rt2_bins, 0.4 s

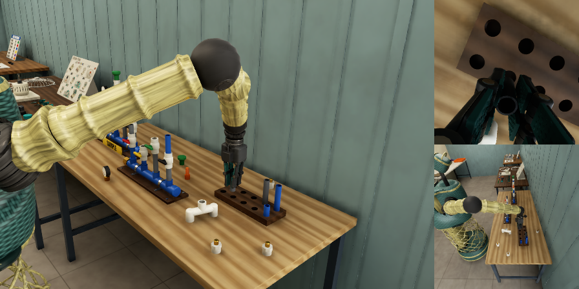R 764 -373 92, 1 0 -100, 2 -100 0, 17. Base. Camera -257 -1084 720, 74 57 -36, 62 -78 3

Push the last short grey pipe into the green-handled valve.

0 113 176 193 128 128 119 255 128 128 128
